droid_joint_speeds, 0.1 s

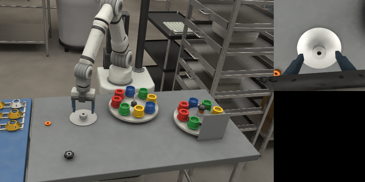R joints 33 21 116 0 43 -21, 446 -252 50, 0 0 -100, 22 98 0, 82. Torso joints 470. Base. Camera 1642 -316 912, -82 23 -52, 21 97 10

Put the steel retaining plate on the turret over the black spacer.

[0.02, 0.01, 0.00, 0.00, -0.01, -0.02, 0.25, 0.000, 0.000, 0.000, 0.00]
